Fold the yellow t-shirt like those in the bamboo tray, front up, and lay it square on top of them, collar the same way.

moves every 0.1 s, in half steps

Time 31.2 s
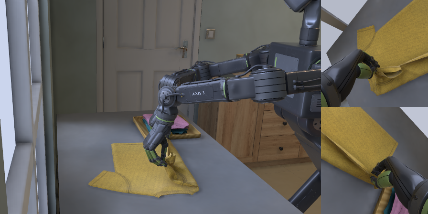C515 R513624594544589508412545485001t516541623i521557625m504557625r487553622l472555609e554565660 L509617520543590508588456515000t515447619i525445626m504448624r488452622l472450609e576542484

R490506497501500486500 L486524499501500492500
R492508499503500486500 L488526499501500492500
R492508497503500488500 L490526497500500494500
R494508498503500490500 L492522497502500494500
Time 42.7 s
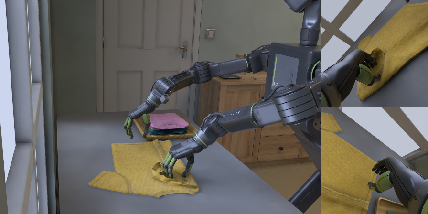C515 R484621592500600500401500483038t515520625i521574626m504574625r487574622l472576609e553565659 L522630526491600500600509500031t515477624i521431625m504431625r487431622l472429610e589550468

L498502500500500498500m500497500r500497500
L498502502t501510500i500496500m500496500r500496500l500496500
L498502502500500498500r500497500e494494506
L498502500t501509501i500496500m500496500r500496500l500496500e491496509
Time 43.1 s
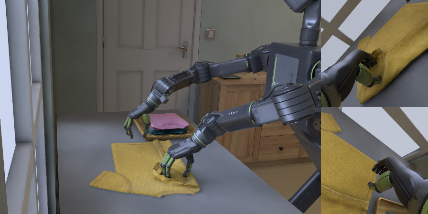C515 R484621592500600500401500483038t515520625i521574626m504574625r487574622l472576609e553565659 L520630526493600500600507500043t515484624i521426625m504426625r487426622l472423609e588549469

L498502500i500497500r500497500
L498502500500500498500t500508500i500495500m500495500r500496500l500496500
L498504500t500505500r500497500
L498504500t500506500i500496500m500496500r500495500l500496500
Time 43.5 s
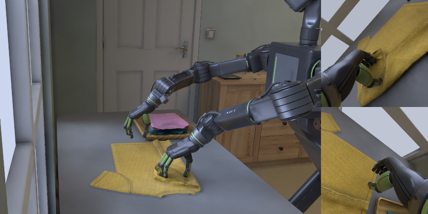C515 R484621592500600500401500483038t515520625i521574626m504574625r487574622l472576609e553565659 L519630526494600500600506500053t515490624i521422625m504422625r487422622l472420609e587548470

L498502500i500497500m500497500
L498502500t500506500i500496500m500496500r500496500l501496500
L498502500500500500500
L498502500t500506500i500496500m500496500r500496500l500496500
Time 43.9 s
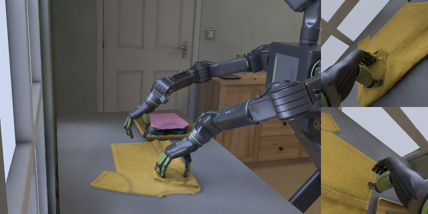C515 R484621592500600500401500483038t515520625i521574626m504574625r487574622l472576609e553565659 L518630526495600500600505500062t515494624i521417625m504417625r487417622l473414609e586548470

L498502498t501504500i500497500l500497500
L496502498500500500500t501506499i500495500m500495500r500496500l500496499
L496502500t501504499m500495500r500497500
L498502500500500500500t500505499i500496500m500493500r500496500l500496499
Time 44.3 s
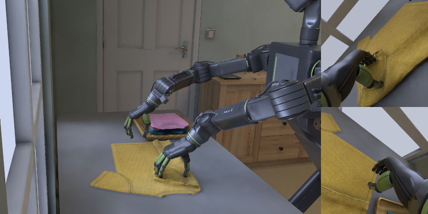C515 R484621592500600500401500483038t515520625i521574626m504574625r487574622l472576609e553565659 L517630526495600500600505500071t516499624i521412625m504413625r487412622l472410609e585548471

L498502500t500504500i500497500m500494500
L496500500t500505500i500496500m500492500r500495500l500497499
L496500500500500500500m501492500
L496502500t500505500i500496500m501491500r500495500l500497499
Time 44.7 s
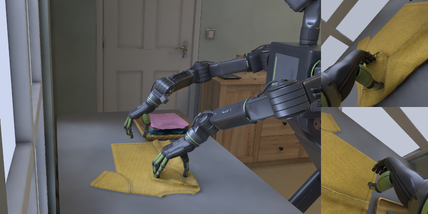C515 R484621592500600500401500483038t515520625i521574626m504574625r487574622l472576609e553565659 L516630526496600500600504500080t515502624i521408625m504407625r487407622l472407608e585548472

L496502500m500492500r500497500
L496500500t500506500i500495500m500491500r500496500l500496498
hold
L496502498500500498500t500506499i500494500m500492499r500496500l500496498
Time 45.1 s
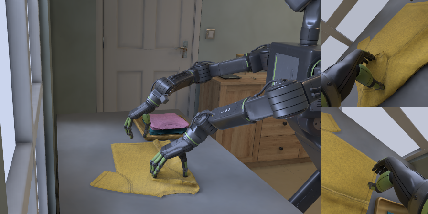C515 R484621592500600500401500483038t515520625i521574626m504574625r487574622l472576609e553565659 L515630526496600500600504500092t515507624i521403625m504398625r487403622l472403606e585548472

L496502500i500497500
L498500500t500505498i500496500m499495499r500496500l500497499
L498498500i500498500m500502501l500498499
L496498500t500504498i500497499m500502501r500496500l500498499
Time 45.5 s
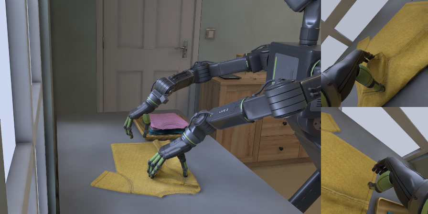C515 R484621592500600500401500483038t515520625i521574626m504574625r487574622l472576609e553565659 L514630526497600500600503500096t515511623i521398625m504393624r487398622l472399604e584548473

L496498500t500502499l500498499
L496498500t500501499i500496498m500499500r500496500l500496498
L496498500t501499500
Lt501497501
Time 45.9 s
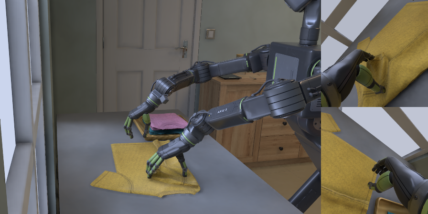C515 R484621592500600500401500483038t515520625i521574626m504574625r487574622l472576609e553565659 L513630526497600500600503500096t516513621i521399626m504394625r487394622l472396603e583548473

L500498500t501495502
Lt500494502
hold
hold
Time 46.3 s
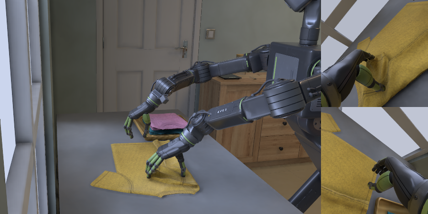C515 R484621592500600500401500483038t515520625i521574626m504574625r487574622l472576609e553565659 L512630526497600500600503500096t516509623i521398626m504394625r487393622l472396602e583548473

hold
hold
Lt499499500
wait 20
Lt500499500
hold
Lt500499501i500496499
hold
hold
Lt500500499
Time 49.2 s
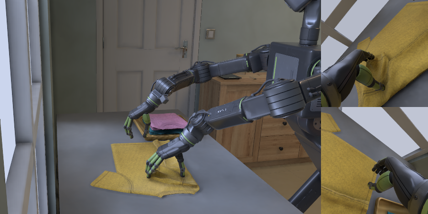C515 R484621592500600500401500483038t515520625i521574626m504574625r487574622l472576609e553565659 L512630526497600500600503500096t516508624i521395624m504394625r487393622l472396602e583548474

Lt500500499
hold
Lt500499501
hold
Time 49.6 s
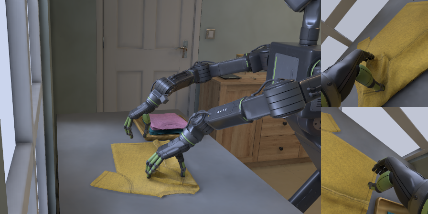C515 R484621592500600500401500483038t515520625i521574626m504574625r487574622l472576609e553565659 L512630526497600500600503500096t516509623i521394624m504394625r487393622l472396602e583548474

hold
Lt500499500
hold
hold
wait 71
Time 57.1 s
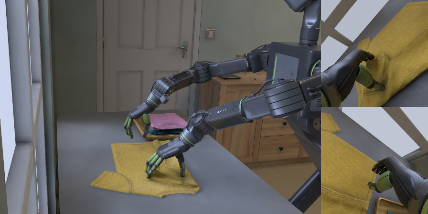C515 R484621592500600500401500483038t515520625i521574626m504574625r487574622l472576609e553565659 L512630526497600500600503500096t516508623i521394624m504394625r487393622l472396602e583548474

Rt500497500i500503500m500503500r500503500l500503500 L500496500500500498500
L500492500500500496500
R502498498 L498490500500500494500
L496490500500500494500t499503500
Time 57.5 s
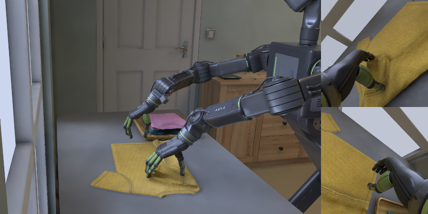C515 R484621592500600500401500483044t515518625i521576626m504576625r487577622l472579610e553565659 L512629526501600500600499500096t516508623i521394624m504394625r487393622l472396602e583547474

L492492499498500496500t499504500
R502498498 L490494497498500496500t500504500
L484496497500500496500e489492513
R502498498 L480496496e484492519
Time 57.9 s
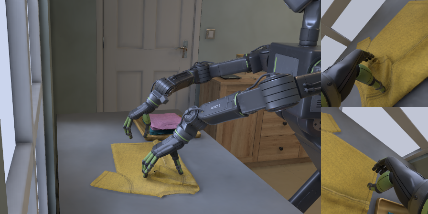C515 R484622591500600500401500483044t515518625i521576626m504577625r487577622l472579609e553566659 L509629525504600500600496500096t515513623i521394624m504394625r487393622l472396602e581545476

R504496498 L476496496500500498500e486494519
R502494496 L472494496e484500521
L472498496
R502500498 L472496494
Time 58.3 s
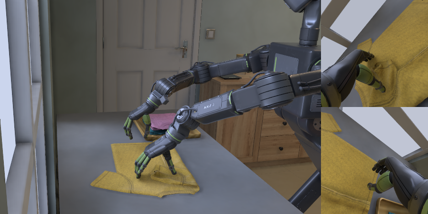C515 R484621591500600500401500483044t515517625i521576626m504577625r487577622l472579609e553566658 L503628524505600500600495500096t515512623i521394624m504394625r487393622l472396602e578544480

R502494496 L470484496500502502500
L472484496500506502500t500492501i500508501m500506500r500506500l500504503
L472478494500508502500t500486501i500515501m500513500r500512500l500509505
R502498498 L474472494500510504500t499486501i500514500m500513500r500511500
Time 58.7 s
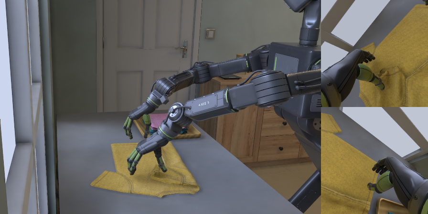C515 R484621590500600500401500483044t515517625i521576626m504577625r487577622l472579609e553565658 L496625523504600500600496495083t515503624i521407625m504404625r487403622l472402606e577544482

L476470496502510506500i500511500m500512500r500511500l500506503
R502496498 L478472496502510506500i500512500m500512500r500511500l500508503
L480474494500510504500t500497498i500513500m500512500r500511500l500509502
R502498498 L484476497500508504500t500490500i500512500m500512500r500511500l500511501
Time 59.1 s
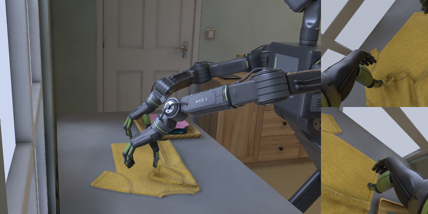C515 R484621590500600500401500483044t515517625i521576626m504577625r487577622l472579609e553565658 L491619522501600500599499488059t515494624i521422625m504419625r487416622l472414609e576543483

R502498498 L492486499t500488500i500505500m500506500r500511500l500512500
L498494498t500489500i500503500m500505500r500505500l500504500
L502498500500502500500t501500500i500502500m500501500r500504500l500505500
Lt501497500i500505500m500503500
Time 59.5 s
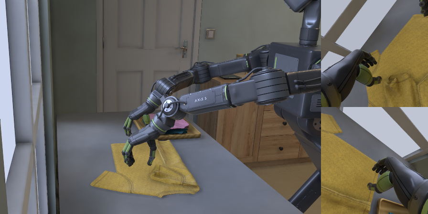C515 R484621590500600500401500483044t515517625i521576626m504577625r487577622l472579609e553566658 L490618522500600500599500486044t515485625i521427625m504425625r487425622l472423609e576543483

Lt500496500i501500500
Li500499500
Lt500496500i500500499m500501500
L504498500t500499500i500499500
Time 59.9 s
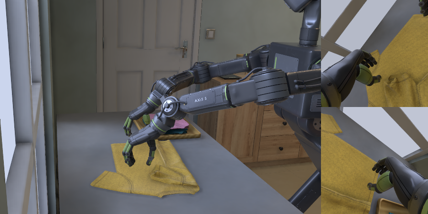C515 R484621590500600500401500483044t515517625i521576626m504577625r487577622l472579609e553566658 L490618522500600500599500486038t515480625i521428625m504427625r487426622l472424609e576543483

L506498498
hold
L502498500m500499500
hold
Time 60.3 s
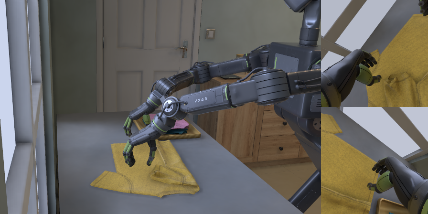C515 R484621590500600500401500483044t515517625i521576626m504577625r487577622l472579609e553566658 L490618522500600500599500486039t515480625i521427625m504427625r487426622l472424609e577543482

hold
B503500500
B513499499
B526497499
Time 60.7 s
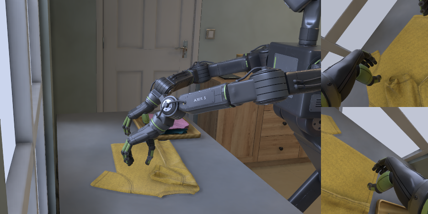C515 R482620590499600500401499483044t515517625i521576626m504577625r487577622l472579609e551566657 L488617522499600500599501486039t515480625i521427625m504426625r487426622l472424609e574543482

B536496498
B540496498
B538496498
B530497499
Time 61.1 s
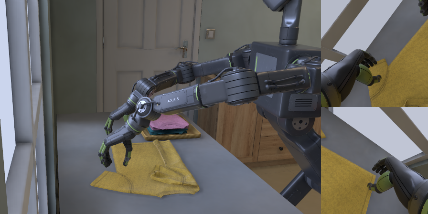C515 R463622589501600500401501484044t515517625i521576626m504577625r487577622l472579609e535566656 L469619521501600500599499485039t515480625i521427625m504426625r487426622l472424609e558543482

B517499499
hold
L512492499
hold
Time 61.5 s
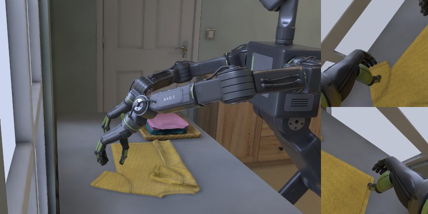C515 R463621589500600500401500484044t515517625i521576626m504577625r487577622l472579609e531565657 L468618521500600500599500485039t515480625i521427625m504426625r487426622l472424609e554542481

hold
hold
hold
hold
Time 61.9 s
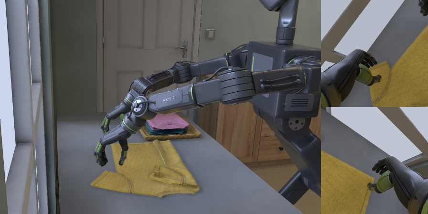C515 R462622589500600500401500484044t515517625i521576626m504577625r487577622l472579609e531566656 L467619521500600500599500485039t515480625i521427625m504426625r487426622l472424609e553543481

hold
hold
hold
R504500496t500503500i500498500m500499500r500496500l500496500 L493502491500504500500t500497500i500501500r500502500l500501500
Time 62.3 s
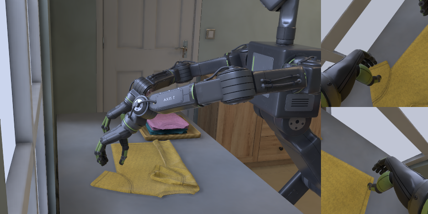C515 R462621589500600500401500484044t515517625i521576626m504577625r487577622l472579609e531566656 L468618521500600500599500485039t515480625i521427625m504426625r487426622l472424609e553543481

R507500490t501508499i500495499m500498500 L483508485500510500500t500492499i500504500m500502500
R507502487t500503500i500498500m500499500 L479510480500514500500t500497500i500501500m500501500
R509504487500498500500t500507499i500496499m500497499 L480510478500514502500t500502500
R509506489t500501500i500499500m500499500 L480514478500514502500
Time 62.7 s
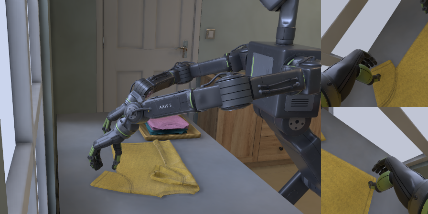C515 R463622587500600500401500483036t515523624i521573625m504575625r487573622l472575609e531566655 L463621517500600500597500476034t515476624i521428625m504427625r487428622l472425609e553547483

R507508490t500505499i500496500m500498500 L481516482500512500500
R504510494t500496500i500501500 L487516489500510500500
R502512496i500501500 L492516493500508502500
R500512498t500496501 L498516498
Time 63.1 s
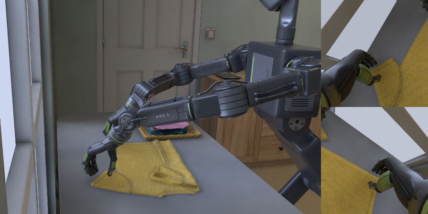C515 R464625585500600500402500483035t515522624i521572625m504573625r487573622l472575609e531568654 L459625514500600500595500469036t515479624i521428625m504427625r487428622l472425609e552554486

R500514500 L500514498500502500500
R500514502 L502512500500502500500
R500512500 L502510502
R500506500
